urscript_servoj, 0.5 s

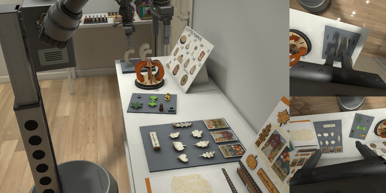R joints 150 40 -134 109 -78 40 146, 453 -356 443, 0 0 -100, 0 100 0, 110. L joints 109 49 -125 103 -67 7 133, 502 392 172, 0 -1 -100, 15 99 -1, 20. Torso joints 789. Base. Camera 80 -1386 783, 25 84 -48, 96 -29 -2
servoj([2.6227, 0.7014, -2.3327, 1.9079, -1.3590, 0.7046, 2.5491]) # right
rq_move(0) # right
servoj([1.8965, 0.8567, -2.1784, 1.8050, -1.1691, 0.1261, 2.3274]) # left
rq_move(208) # left
set_torso([0.789])
set_base([0.000, 0.000, 0.0000])

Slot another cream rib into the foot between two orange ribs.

servoj([2.6223, 0.7003, -2.3324, 1.9081, -1.3590, 0.7042, 2.5501]) # right
servoj([1.8614, 0.8634, -2.1840, 1.7935, -1.1482, 0.0999, 2.3111]) # left
set_base([0.000, 0.000, -0.0004])
